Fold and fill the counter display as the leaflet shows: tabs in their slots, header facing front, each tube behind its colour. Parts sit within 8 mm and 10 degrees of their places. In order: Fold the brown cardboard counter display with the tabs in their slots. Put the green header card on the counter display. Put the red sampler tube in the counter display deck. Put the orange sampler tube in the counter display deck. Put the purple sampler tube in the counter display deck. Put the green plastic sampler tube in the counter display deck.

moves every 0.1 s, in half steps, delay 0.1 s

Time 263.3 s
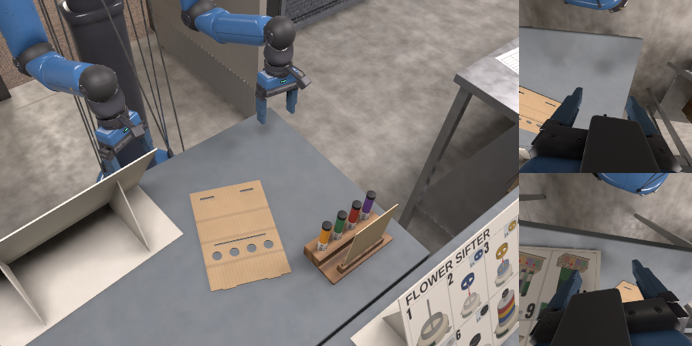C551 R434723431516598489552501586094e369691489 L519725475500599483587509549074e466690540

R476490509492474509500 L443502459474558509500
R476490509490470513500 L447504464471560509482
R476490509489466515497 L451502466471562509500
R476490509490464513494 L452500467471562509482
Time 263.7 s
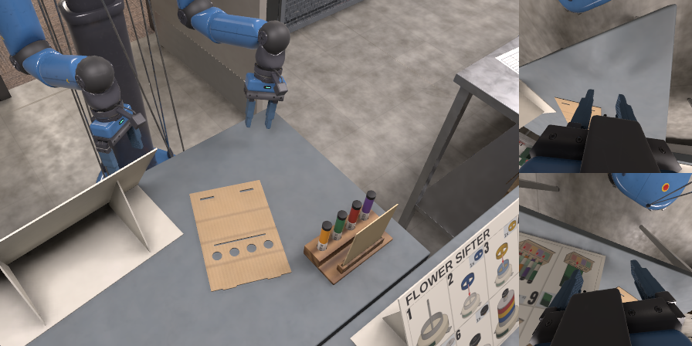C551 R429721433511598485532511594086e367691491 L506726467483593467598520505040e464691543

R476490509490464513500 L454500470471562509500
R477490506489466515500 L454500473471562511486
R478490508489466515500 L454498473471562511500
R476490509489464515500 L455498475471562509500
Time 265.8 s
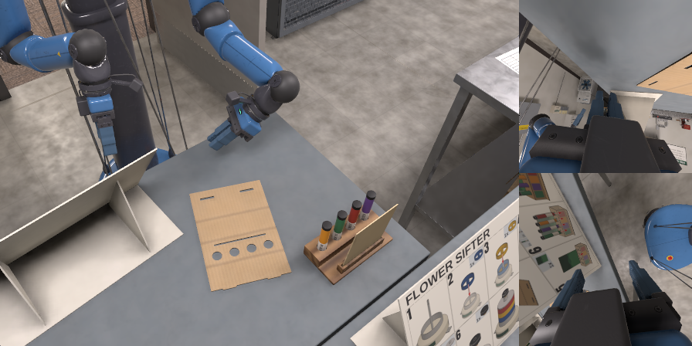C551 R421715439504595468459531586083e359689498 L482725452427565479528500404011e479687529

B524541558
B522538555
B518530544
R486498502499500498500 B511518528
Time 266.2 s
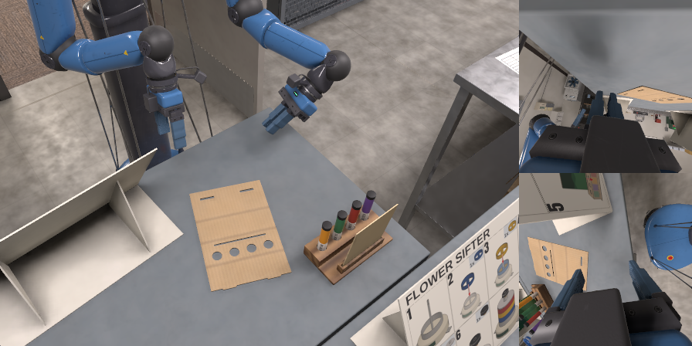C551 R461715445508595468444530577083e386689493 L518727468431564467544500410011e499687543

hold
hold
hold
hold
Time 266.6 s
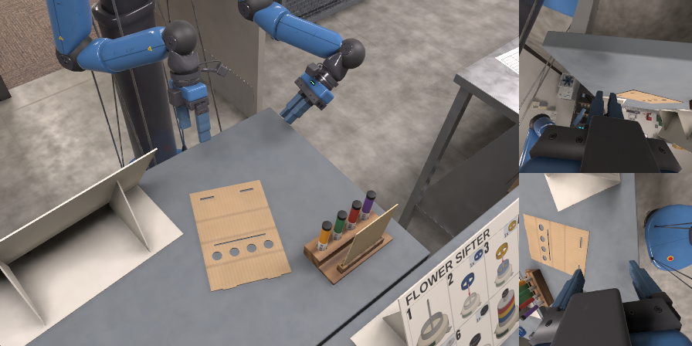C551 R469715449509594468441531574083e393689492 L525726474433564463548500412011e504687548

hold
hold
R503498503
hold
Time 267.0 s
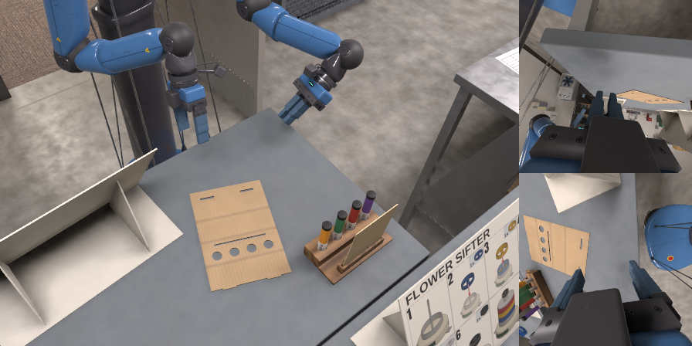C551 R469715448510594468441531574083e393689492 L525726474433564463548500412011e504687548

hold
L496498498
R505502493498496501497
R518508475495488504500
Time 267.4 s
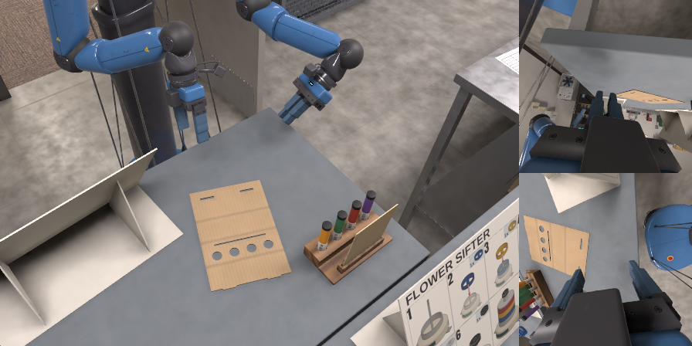C551 R468715448510594468441531574083e394689492 L524726474433564463548500412011e504687548

R528514453491476508500
R537518435482456513496
R540520426474442516491
R540520426473436517500
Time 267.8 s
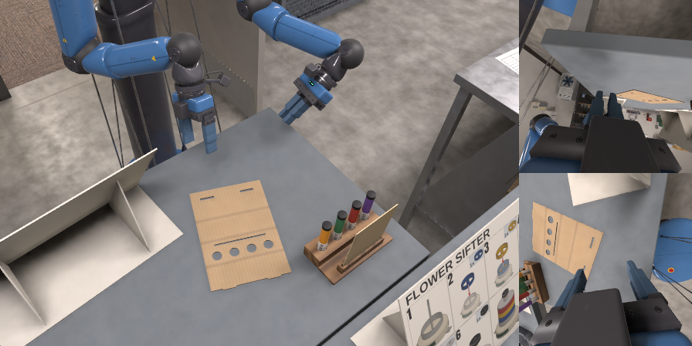C551 R474718439511592463426532559076e399690491 L525726474433564463548500412011e504687548

R538518430471434519495
R537516435471434519500
R538516437471434519500
R540518436471434519500
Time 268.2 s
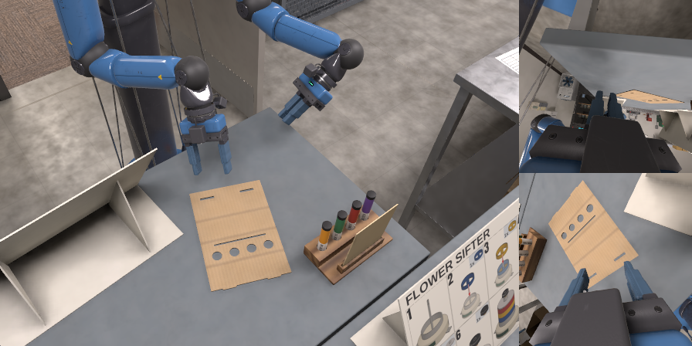C551 R483722423519586452404527510066e404691490 L525726474433564463548500412011e504687548

R542518434471434519500
R543520430474436519500
R543520430477442516497
R537518441482458510497
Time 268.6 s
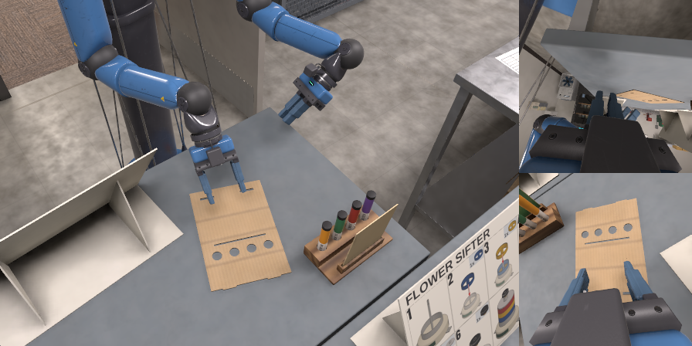C551 R492727408532579448410510458066e410691486 L525726474433564463548500412011e504687548

R527512457489476506497
R512504480495490504497
R503500497497496500497
hold
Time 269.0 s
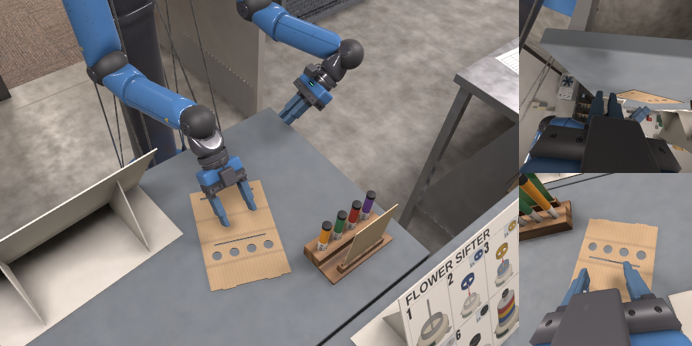C551 R498730399539577449420500440063e415691482 L525726474433564463548500412011e504687548

R498498501
L500500500
hold
hold
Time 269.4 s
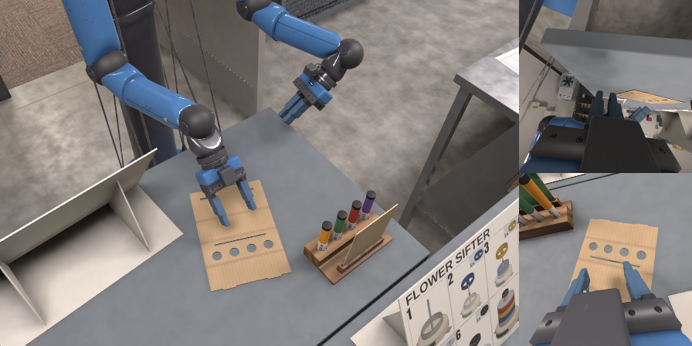C551 R498729399539576449421500439063e415691482 L525726474433564463548500412011e504687548

hold
hold
hold
hold
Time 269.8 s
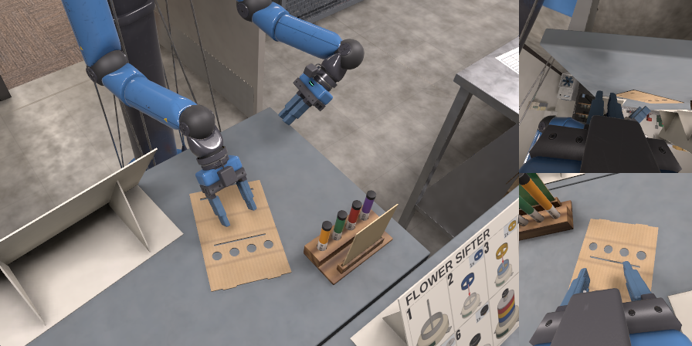C551 R498729399539576449421500439063e415691482 L525726474433564463548500412011e504687548

hold
R503500500
hold
hold
R498514501
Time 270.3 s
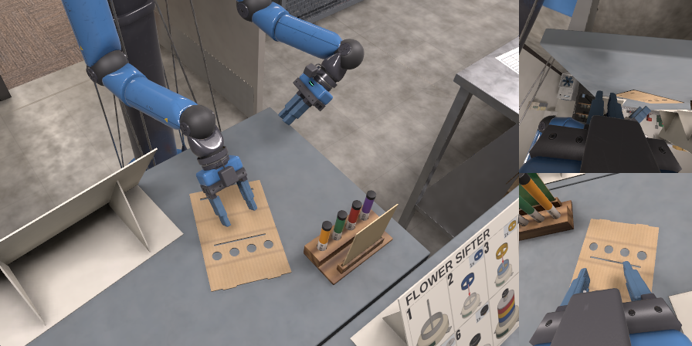C551 R498729399539577449421500439063e415691482 L525726474433564463548500412011e504687548

R500530500
R500538500
R500536500
R500528500
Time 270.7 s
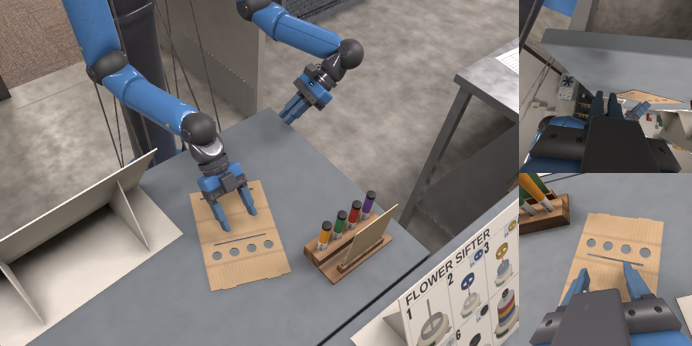C551 R498736399539577449421500439063e415691482 L525726474433564463548500412011e504687548

R500518503
R495508519
R490504542501498502500
R492504559501492502500
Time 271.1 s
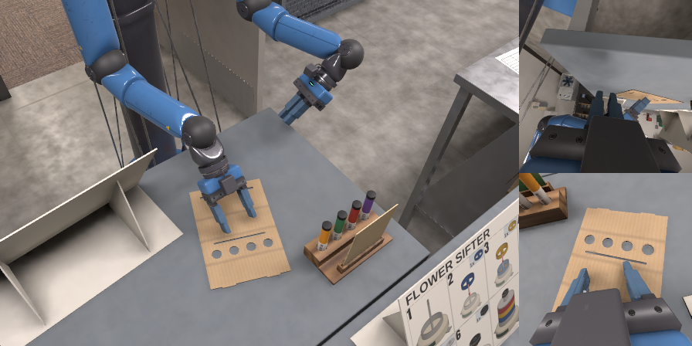C551 R498739401539576449421500439063e414691483 L525726474433564463548500412011e504687548

R495504566501488502500
R501504570501488502500
R505504569501486502500
R509504568500484500500
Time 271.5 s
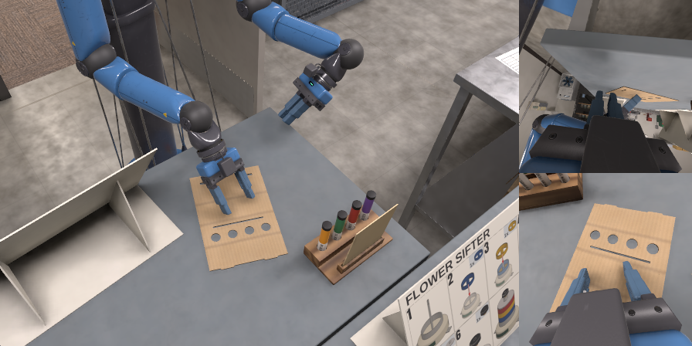C551 R498739415543576452426500433063e407691488 L525726474433564463548500412011e504687548

R515504568500486500500
R519504567501486502500
R521504566503488503500
R522504565501490502500
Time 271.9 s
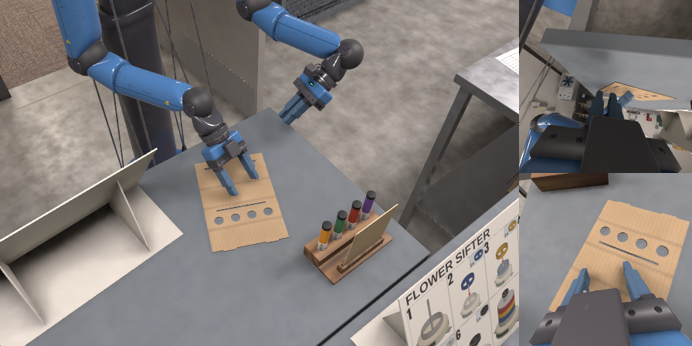C551 R501739431548576457433500425063e401690490 L525726474433564463548500412011e504687548

R526504562501492502500
R526504554501494502500
R520504543
R510498525
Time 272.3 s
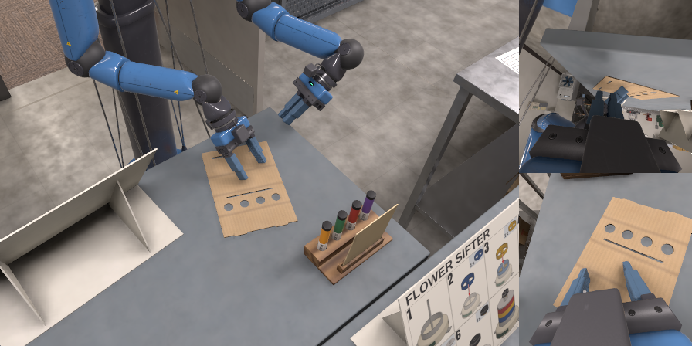C551 R506739442550576459436500423063e401690489 L525726474433564463548500412011e504687548

R506490508
R508470491500496500500
R514454476501494502494
R524456454501486504500
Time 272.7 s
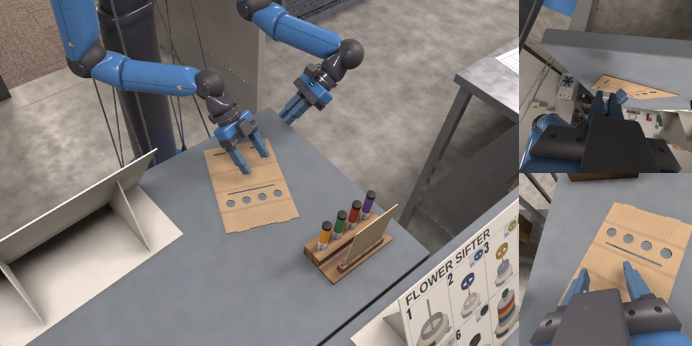C551 R508733442550577461438500421063e403691488 L525726474433564463548500412011e504687548

R536468437501476507482
R542484429502462512500
R539498428502448514486 L499500498
R534504438500440516500 L485504492498500501500
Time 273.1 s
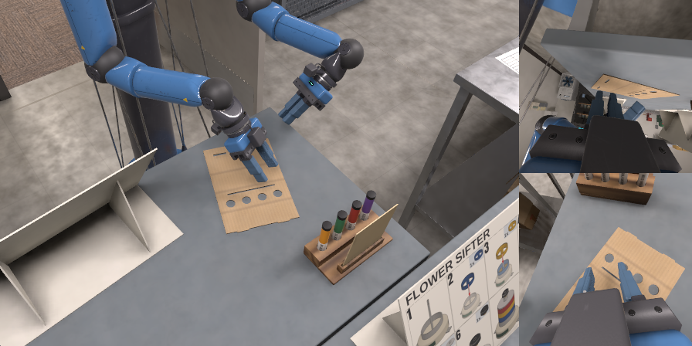C551 R517729427553582476463497407031e418691482 L525726474433564463548500412011e504687548

R529506447501438517489 L469508484498500504500
R523506455501436517500 L458512480498500504500
R519508461500436518500 L452514477498500504500
R519510461500438518500 L452514477498500504500
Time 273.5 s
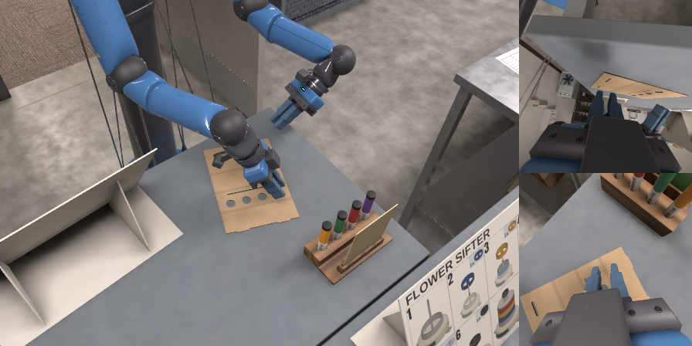C551 R522731417548587499505496400020e430687471 L518728470431562463548500412011e502687548

R519510461501440517500 L455512477497500505500
R516508463502452514500 L461510478
R513506469500468510500 L468510483497498503500
R506504482499482506500 L481506493
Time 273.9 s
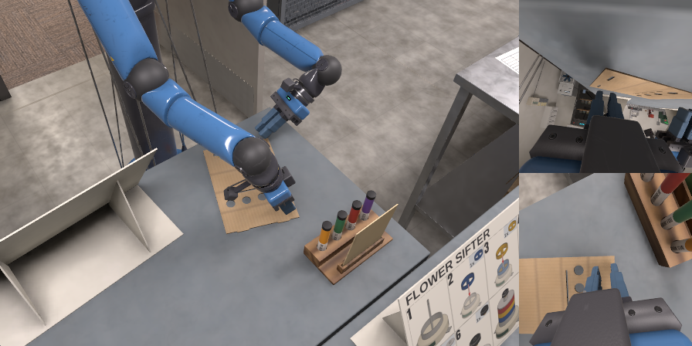C551 R526733408534592518546500411020e447676452 L508731465429559461548500412011e498688548

hold
R498498501 L500496500500500500500
hold
R499500498 L502500499
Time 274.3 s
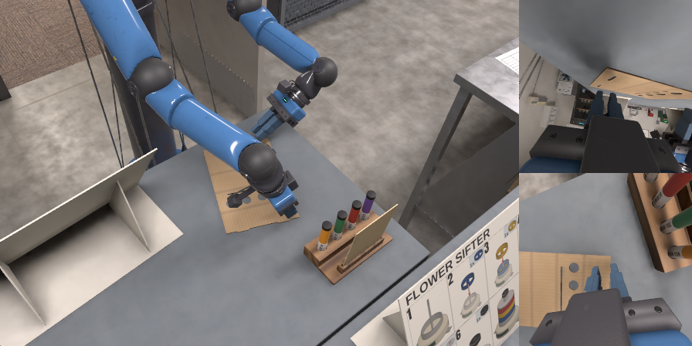C551 R526733408533593518548500412020e449675451 L507731464429559461548500412011e497688548

R489498483497502505500 L504500489498504501500
R477498469495504512500 L506498476500506503500
R469500463491508520500 L508500470500510503500
R468506462486510527500 L508506470498516504500
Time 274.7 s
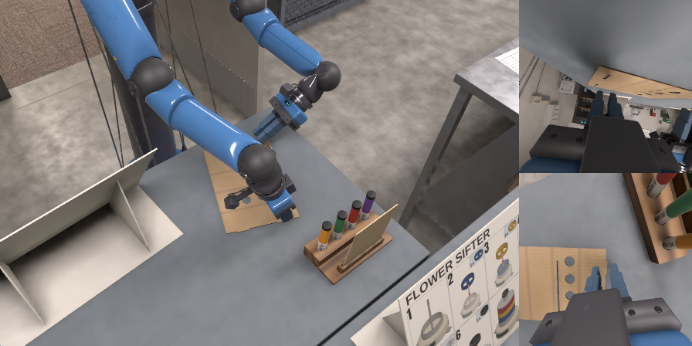C551 R522733402525596513545501411020e450673449 L508731460427558464544500410011e501686543

R470514467484510531500 L508512475497520505500
R475520474484510531500 L506518482497520505500
R482522481488508526500 L504522489498518504500
R487522490490506519500 L503522495498514504500
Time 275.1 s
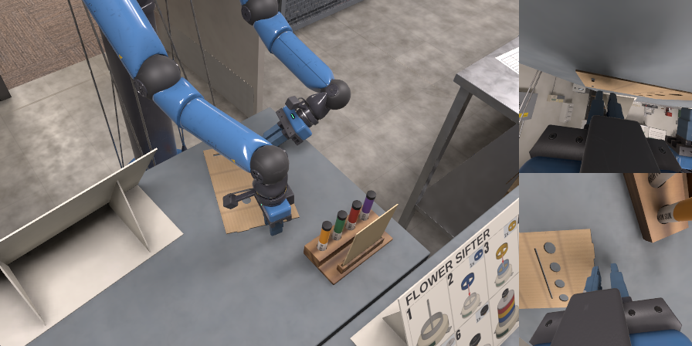C551 R517737396506600502539500408020e453670448 L509735456420554473532500405011e508681534

R492520496493504511500 L502520499
R498516501 L498518501500502500500
R500510503 L497516503
R498508504 L498516501
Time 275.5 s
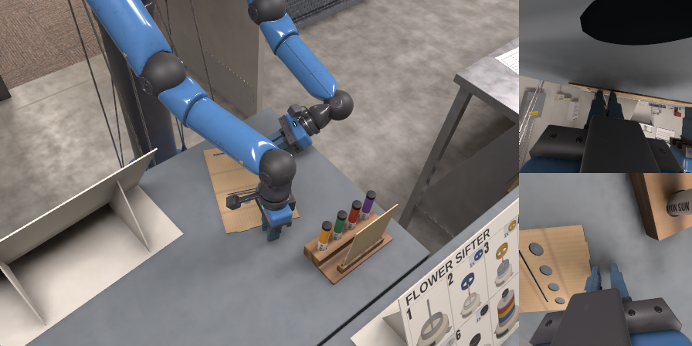C551 R516741396499600499537499407020e456668447 L510738455418552477527500404011e512677528

R499504506
R499502508 L500518503
R499500506
R499502508
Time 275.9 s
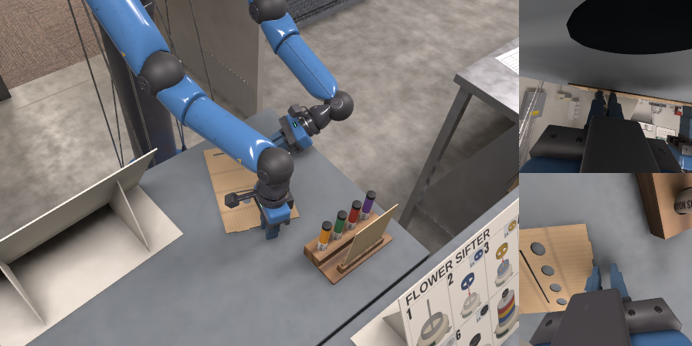C551 R515741397499600498537499407019e456669448 L510738455417551476527499404011e514676527

R499498508505500493500
R499494508508498485500
R499492506514498476500
R501490507517500468500
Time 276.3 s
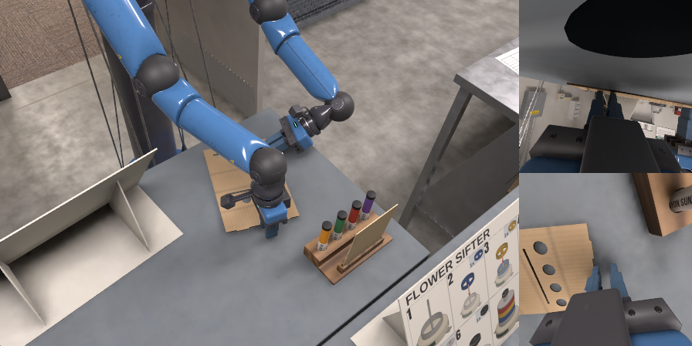C551 R515740397507600501537498407019e453671449 L510738455417551476527499404011e514676526

R501490507516502463500
R501488507516502463500
R499484508516504466500
R499482508513508469500
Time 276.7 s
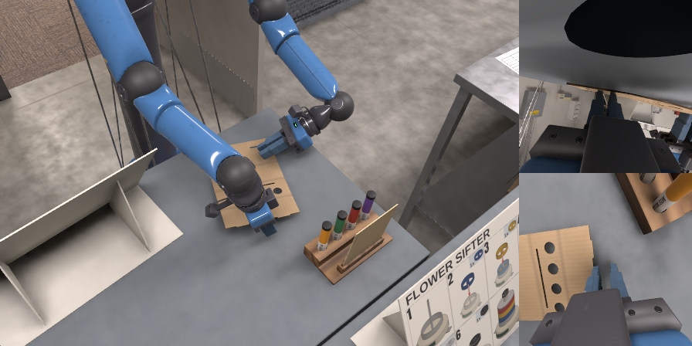C551 R515737398537592512534499406019e441678451 L510738455417551476527499404011e514676526

R500476510509510477500
R499472511507510486500
R499482508
hold
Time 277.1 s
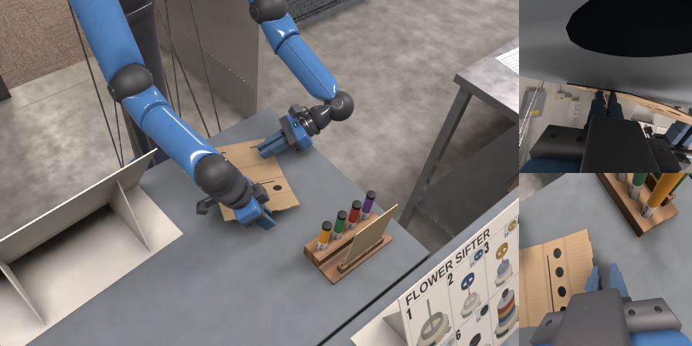C551 R514732399548587513527499404020e437681453 L510738455417551476527499404011e514676527

R501502504503500500500
hold
R501500504
R499484508
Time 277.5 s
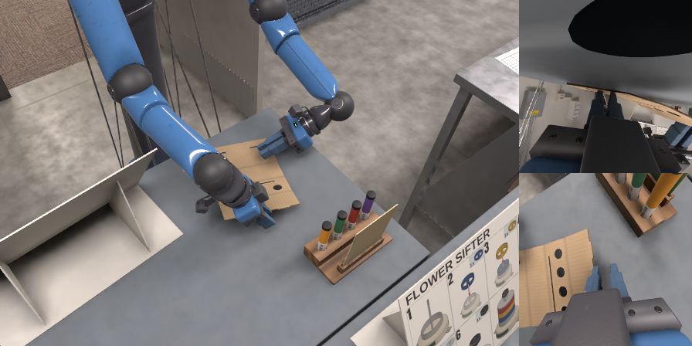C551 R514731399548587513527499404020e436681454 L510738455417551476527499404011e514676527

R497464515
R496448524
R493440532500500500503
R492436540499500498500
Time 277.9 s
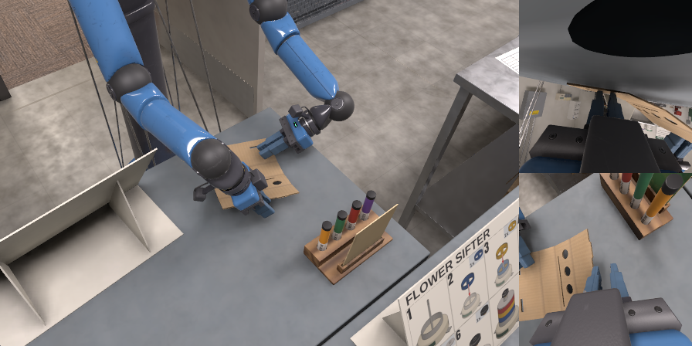C551 R513722402548587513527499404020e435682455 L510738455417551476527499404011e514676526

R490438547496500498521
R489440556492500496500
R487448563489498496527
R487450560489498496500
